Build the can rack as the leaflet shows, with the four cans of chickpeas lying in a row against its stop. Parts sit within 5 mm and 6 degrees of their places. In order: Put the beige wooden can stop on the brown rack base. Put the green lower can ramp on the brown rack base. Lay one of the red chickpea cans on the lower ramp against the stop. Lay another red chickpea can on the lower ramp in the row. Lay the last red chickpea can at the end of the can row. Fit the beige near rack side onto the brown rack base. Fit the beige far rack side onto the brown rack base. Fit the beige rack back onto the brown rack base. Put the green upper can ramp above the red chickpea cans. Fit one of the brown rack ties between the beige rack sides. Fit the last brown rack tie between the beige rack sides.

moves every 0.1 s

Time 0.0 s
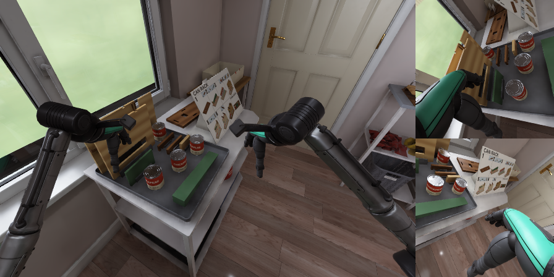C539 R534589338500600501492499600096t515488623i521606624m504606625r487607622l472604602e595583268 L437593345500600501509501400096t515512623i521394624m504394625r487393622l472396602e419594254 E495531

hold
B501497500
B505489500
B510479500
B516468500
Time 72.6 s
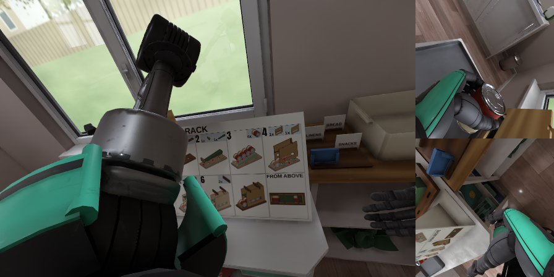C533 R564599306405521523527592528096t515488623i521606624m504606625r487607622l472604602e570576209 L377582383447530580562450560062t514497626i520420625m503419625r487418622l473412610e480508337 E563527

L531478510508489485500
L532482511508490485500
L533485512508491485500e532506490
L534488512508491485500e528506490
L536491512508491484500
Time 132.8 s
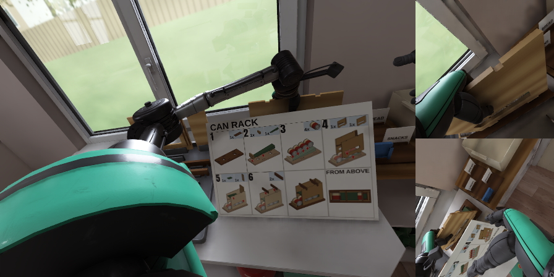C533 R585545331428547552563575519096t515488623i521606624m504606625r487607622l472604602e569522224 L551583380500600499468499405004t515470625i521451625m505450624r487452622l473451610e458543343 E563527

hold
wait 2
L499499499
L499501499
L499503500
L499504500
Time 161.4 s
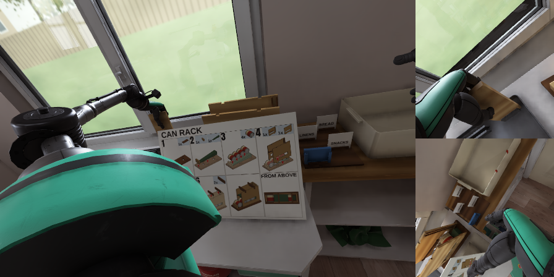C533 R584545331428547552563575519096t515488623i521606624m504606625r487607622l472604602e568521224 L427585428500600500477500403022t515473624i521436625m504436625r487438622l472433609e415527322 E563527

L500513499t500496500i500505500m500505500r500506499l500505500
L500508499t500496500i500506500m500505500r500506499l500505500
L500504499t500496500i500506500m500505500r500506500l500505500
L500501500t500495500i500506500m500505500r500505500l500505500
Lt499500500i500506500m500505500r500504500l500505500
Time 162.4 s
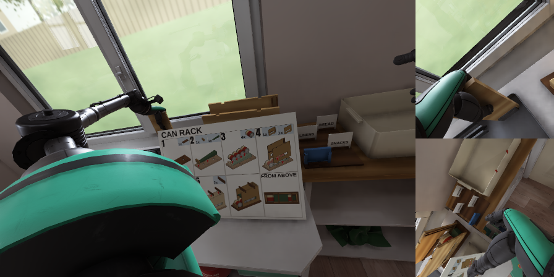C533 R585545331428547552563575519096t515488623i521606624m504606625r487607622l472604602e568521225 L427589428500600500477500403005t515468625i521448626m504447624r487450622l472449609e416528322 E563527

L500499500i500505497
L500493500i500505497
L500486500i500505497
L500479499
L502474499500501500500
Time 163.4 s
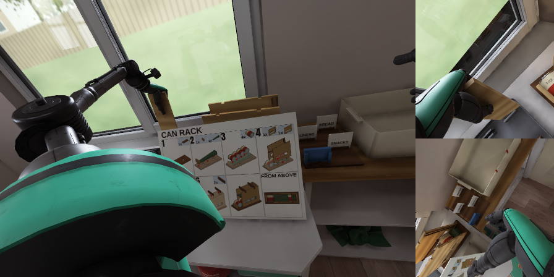C533 R584545331428547552563575519096t515488623i521606624m504606625r487607622l472604602e569521224 L435567426493600495463493408005t515467625i521448626m504448624r488450622l472449609e419523324 E563527

L539463490495517508500
L542465489496518507500
L543466487497518507500
L544467486497518506500e518496511
L545467485498518506500
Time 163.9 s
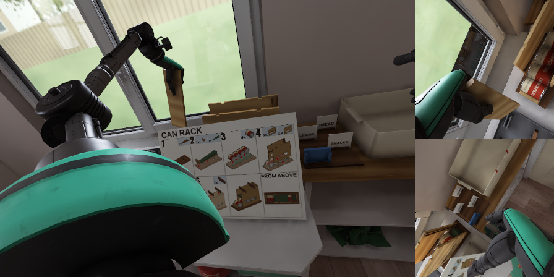C533 R585545331428547552563575519096t515488623i521606624m504606625r487607622l472604602e569522224 L459547419476597493435479427005t515467625i521448626m504448624r488450622l472449609e427521330 E563527

L546469484498518505500
L546470483499518504500
L547471482499518502500
L548471481499518501500
L549473479499518499500
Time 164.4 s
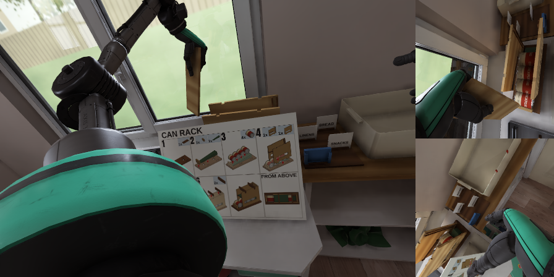C533 R585545331428547552563575519096t515488623i521606624m504606625r487607622l472604602e569522225 L483533410468595501417472452005t515467625i521448626m504448624r488450622l472449609e439514334 E563527

L550474479499519498500
L550477479499519497500
L549479480498518496500
L548481480497518494500
L547483480497518493500
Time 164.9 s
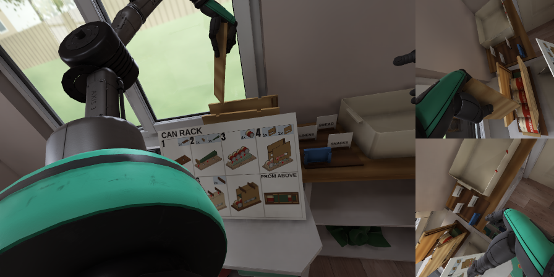C533 R585545331428547552563575519096t515488623i521606624m504606625r487607622l472604602e568522225 L509523400475597507404476484005t515467625i521448626m504448624r488450622l472449609e451503334 E563527

L545486481497518492500
L543489482496518491500
L541492483496517491500
L539495484495517491500
L535499486495517491500
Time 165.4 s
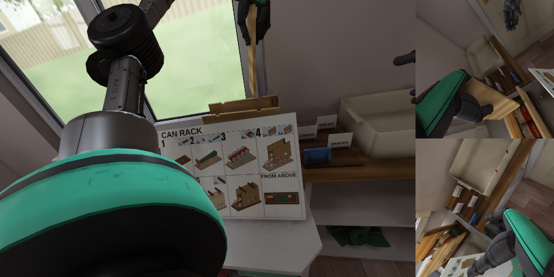C533 R585545331429547552563575519096t515488623i521606624m504606625r487607622l472604602e568522225 L529519391489599505402488514005t515467625i521448626m504448624r488450622l472449609e466501334 E563527

L529504488495515492500
L522508490496512494500
L515510493497510495500
L508510496498506497500
L503509498
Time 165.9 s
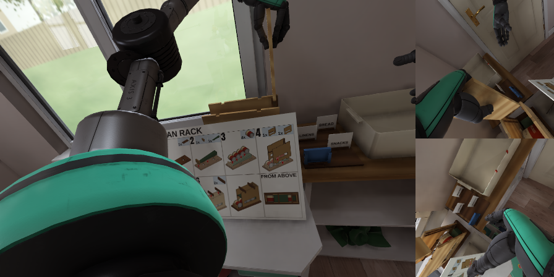C533 R585545331428547552563575519096t515488623i521606624m504606625r487607622l472604602e568522224 L541524387499600500406500535005t515467625i521448626m504448624r488450622l472449609e473504336 E563527

hold
L499501499
hold
hold
L501503500501500500500
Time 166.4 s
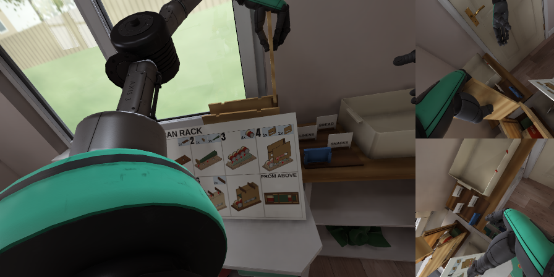C533 R585545331428547552563575519096t515488623i521606624m504606625r487607622l472604602e568522225 L541526386500600500406500535005t515467625i521448626m504448624r488450622l472449609e472505336 E563527

L502506499502501500500
L501508499502500501500
L501506499502500501500
L501503499
hold
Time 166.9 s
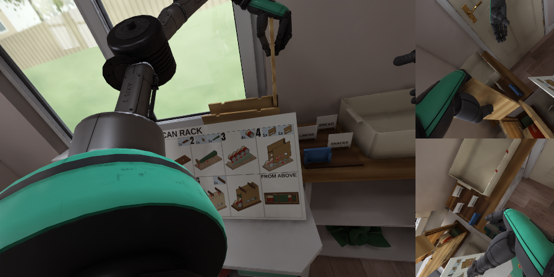C533 R585545331428547552563575519096t515488623i521606624m504606625r487607622l472604602e568522225 L542529386498600503406498535005t515467625i521448626m504448624r488450622l472449609e470505337 E563527

hold
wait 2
L498498499
L498500499
L499502500
L499505500
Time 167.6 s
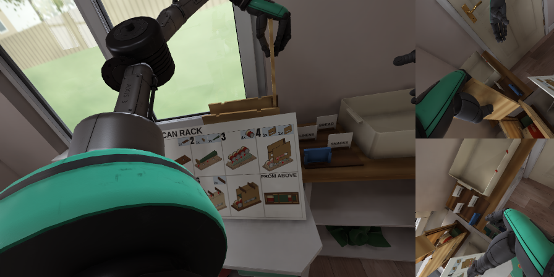C533 R585545331428547552563575519096t515488623i521606624m504606625r487607622l472604602e568522225 L541530386499600503406498535005t515467625i521448626m504448624r488450622l472449609e469505337 E563527

L500505499
L500505499
L500505500
L499504500
hold
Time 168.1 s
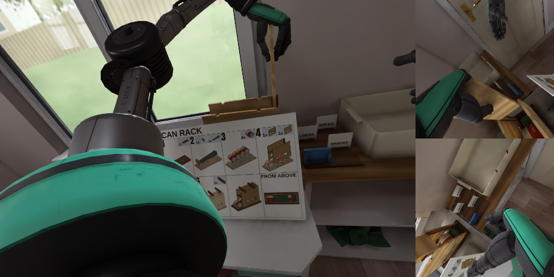C533 R585545331428547552563575519096t515488623i521606624m504606625r487607622l472604602e568522225 L541533386499600503406498535005t515467625i521448626m504448624r488450622l472449609e467507338 E563527

hold
L500499499
hold
L500505499
L500515500
L500526500t502486496i499505497m500501499r500501499
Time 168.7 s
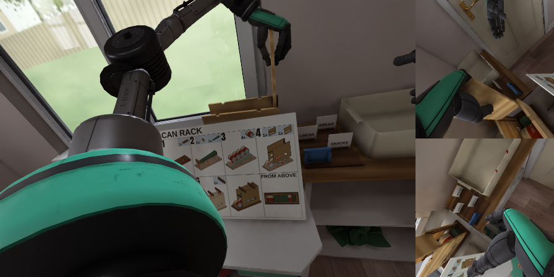C533 R585545331428547552563575519096t515488623i521606624m504606625r487607622l472604602e568522225 L541537386498600503406498535005t515467625i521448626m504448624r488450622l472449609e466508338 E563527

L500534500500499500500
L500538499
L499540500
L499541500
L500541500
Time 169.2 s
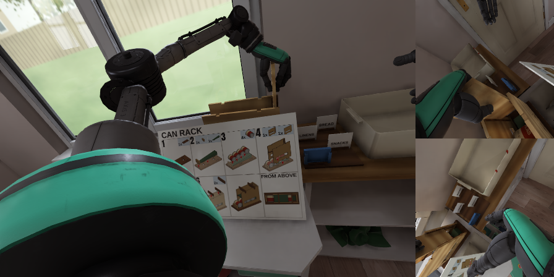C533 R585545331428547552563575519096t515488623i521606624m504606625r487607622l472604602e568522225 L541558386498600503406497534005t515467625i520448626m504448624r487450621l472449609e460516341 E563527

L500541499
L500541499
L500540499500499500500
L500537500
L500531500
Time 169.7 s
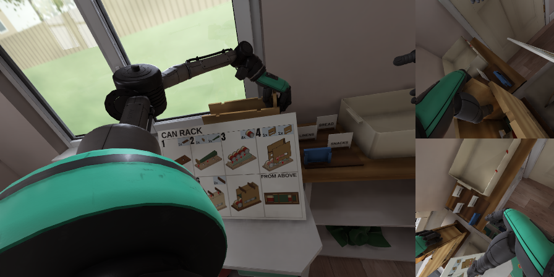C533 R585545331428547552563575519096t515488623i521606624m504606625r487607622l472604602e568522224 L541579386498600503406497534005t515467625i520448626m504448624r487450621l472449609e458522342 E563527

L500524500
L500516500
L500509499
L500504499
hold
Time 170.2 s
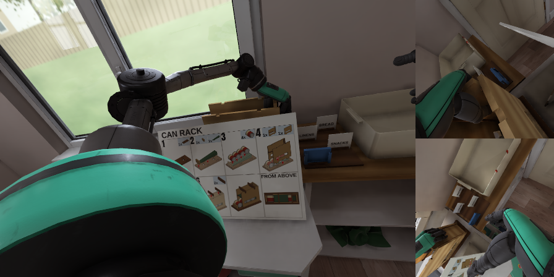C533 R585545331428547552563575519096t515488623i521606624m504606625r487607622l472604602e568522225 L542586386498600503406497533005t515468625i520448626m504448624r487450621l472449609e458524343 E563527

L499501500
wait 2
Lt501493498i500502499m501500500r500501500
L500500500t499500500i500499500m500500501r500500501
Lt500501500m500499500r500499500l500499500
Lt500501500i500498501m499498500r500498499l500498500
Lt500501499i500495501m500497499r500497499l500497500
Lt500502500i500493502m500497500r500496500l500496500
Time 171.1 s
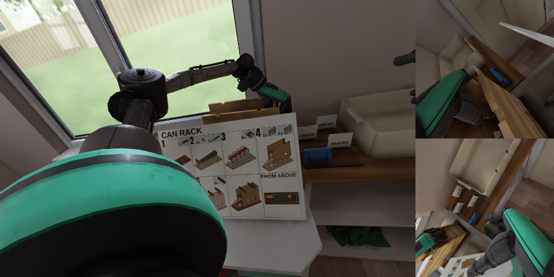C533 R585545331428547552563575519096t515488623i521606624m504606625r487607622l472604602e568522225 L541586386498600503406497534010t515471625i520447626m504445624r487447621l472447609e459524343 E563527

Lt500507500i500489499m500491501r500492500l500490500
Lt500507500i500483499m500488501r500487500l500488500
Lt500503500i500488499m500490501r500488500
Lt500499500i501494500r500492501l500491500
Lt500497500
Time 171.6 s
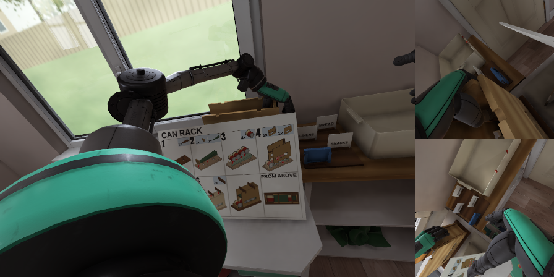C533 R585545331428547552563575519096t515488623i521606624m504606625r487607622l472604602e568522225 L541586386498600503406497534029t515476625i521431626m504433625r487433622l472431609e459524343 E563527

L499493499
L499485499l500499500
L500473500
L500462500
L500453499500500499500i500501499
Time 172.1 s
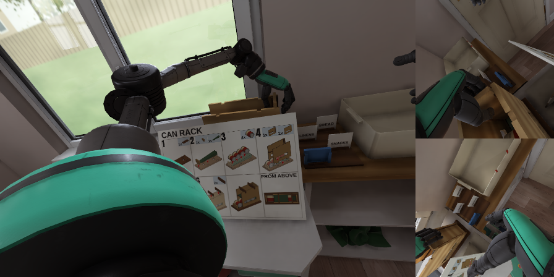C533 R585545331428547552563575519096t515488623i521606624m504606625r487607622l472604602e568522225 L541576386498600503406498534027t515474625i521432626m504432625r487432622l472429609e458522342 E563527

L500449499
L500454500
L500464500
L500478500
hold
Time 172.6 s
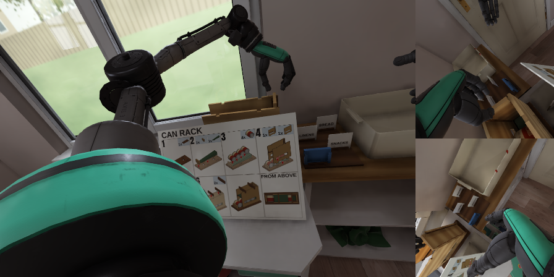C533 R585545331428547552563575519096t515488623i521606624m504606625r487607622l472604602e568522225 L541555386499600503406498533027t515474625i521433625m504432625r487432622l472429609e459516341 E563527

hold
hold
hold
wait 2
B496503499
B489507499
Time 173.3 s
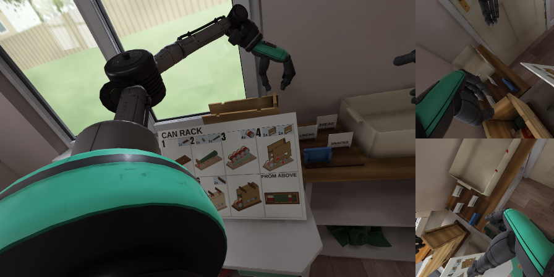C533 R585545331428547552563575519096t515488623i521606624m504606625r487607622l472604602e568521225 L541555386499600503406498534027t515474625i521433625m504432625r487432622l472429609e459516341 E563527

B482512498
B477517498
B471521497
B465524496
B461528496
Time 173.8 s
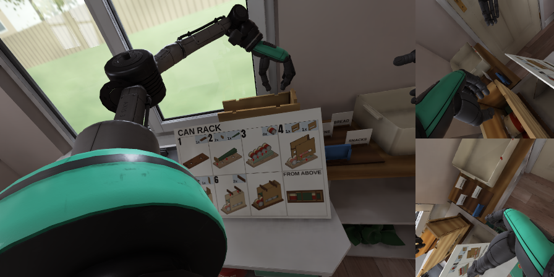C533 R585545331428547552563575519096t515488623i521606624m504606625r487607622l472604602e570522224 L541555386499600503406498533027t515474625i521433625m504432625r487432622l472429609e461516340 E563527

L498498499500500500500 B458531495
B455532495
L499500500 B453533495
B452533495
B453533495
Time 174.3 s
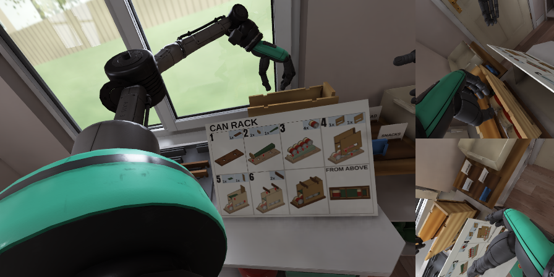C533 R585545331428547552563575519096t515488623i521606624m504606625r487607622l472604602e572522224 L541555386499600503406498533027t515474625i521433625m504432625r487432622l472429609e462516340 E563527

B454532495
B457531496
B460528496
B465525496
B469521497
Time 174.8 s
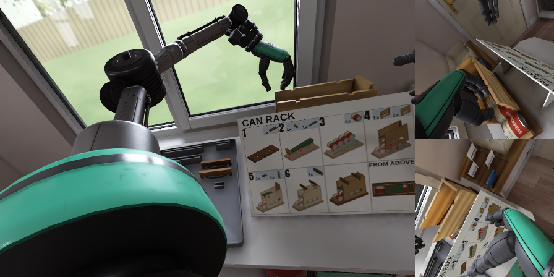C533 R585545331429547552563575519096t515488623i521606624m504606625r487607622l472604602e571522224 L541555386499600503406498533027t515474625i521433625m504432625r487432622l472429609e462516340 E563527

B475517498
B482513498
B489509498
hold
hold
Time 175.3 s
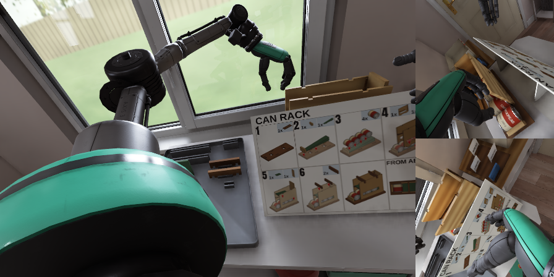C533 R585545331429547552563575519096t515488623i521606624m504606625r487607622l472604602e569522224 L541555386499600503406498533027t515474625i521433625m504432625r487432622l472429609e460516340 E563527

hold
hold
hold
hold
hold
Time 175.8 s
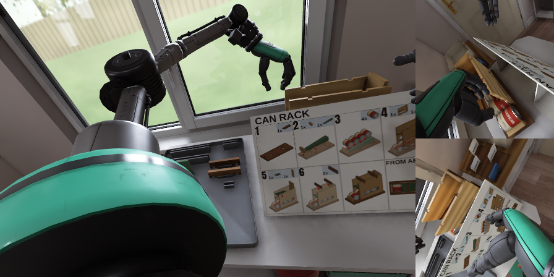C533 R585545331428547552563575519096t515488623i521606624m504606625r487607622l472604602e569522225 L541555386499600503406498533027t515474625i521433625m504432625r487432622l472429609e460516341 E563527

hold
Lt500501500i500498501m500499500
Lt500509501i500488502m500493501r500504497l500501500
Lt500522501i501475502m501481502r501519485l503514495
Lt500532499i502472500m502470501r502528464l507529479
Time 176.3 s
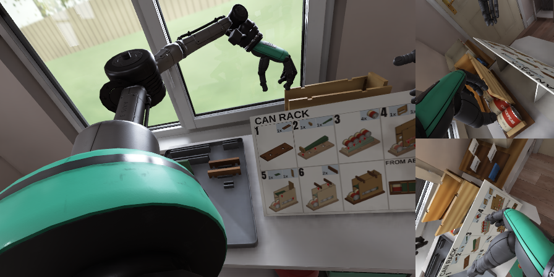C533 R585545331428547552563575519096t515488623i521606624m504606625r487607622l472604602e568522225 L541555386499600503406498533059t515489626i522413628m504418627r488447611l474440606e459516341 E563527

Lt501528497i502476497m502470499r503520455l506529461
Lr501507464l503513461
Lt500507498i501494498r501500485l500501477
Lr500500497l500499490
Lr500500498
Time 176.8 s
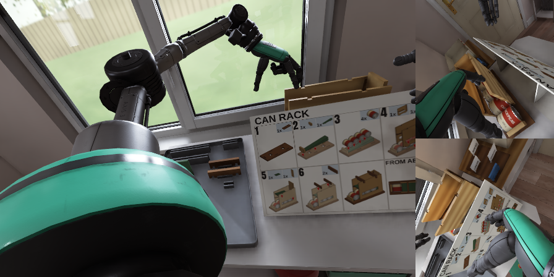C533 R585545331428547552563575519096t515488623i521606624m504606625r487607622l472604602e568522225 L541555386499600503406498533096t515512623i524395624m506394626r490461569l479461562e459516341 E563527

Lr500499497l500500497
Lt500492502i500505501m500502500
L495501501498497498500t500487502i500511501m500508500l500500499
L489502503495494496500t500484501i500514501m500511500
L480504505492490493500t500488500i500512500m500511500
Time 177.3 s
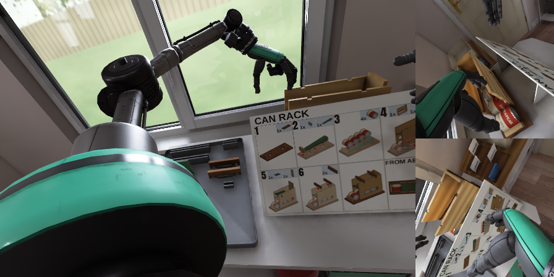C533 R585545331428547552563575519096t515488623i521606624m504606625r487607622l472604602e568522225 L539555387501600499404502530081t515499625i524406626m506402626r490460566l479461560e456518341 E563527

L474504507490488492500t500490500i500511500m500511500
L467507509490487492500t500489500i500511500m500512500
L463508510490487493500t500487500i500512500m500512500
L459509510490487493500t500489500i500511500m500512500
L455509510489486493500t500498500i500505500m500511500
